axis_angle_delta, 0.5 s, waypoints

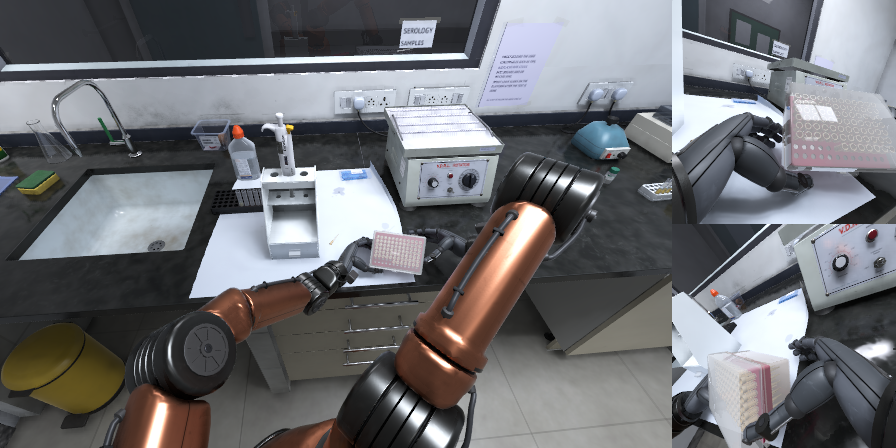R 188 -560 58, 64 72 -27, 67 -69 -27, 81, tips 12 -21 97, 18 99 98, 4 100 100, -10 100 97. L 259 -494 23, -58 -71 -40, -69 69 -23, 61, tips 13 -3 104, 17 -77 105, 4 -75 105, -11 -76 102. Camera 33 -63 613, 46 -54 -70, -76 -65 0

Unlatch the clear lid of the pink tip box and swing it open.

right position: 0.1 0.0 0.0; rotation: -0.68 -0.66 -0.32 0.7; thumb: 0.1 0.2 0.1; index: 0.0 0.0 0.0; middle: 0.0 -0.1 0.1; ring: 0.0 0.0 0.0
left position: -0.1 0.0 0.1; rotation: -0.34 -0.65 -0.68 0.2; gripper: 5.9; thumb: 0.0 0.1 0.0; index: 0.2 0.5 0.1; middle: 0.0 0.0 0.0; ring: 0.0 0.0 0.0
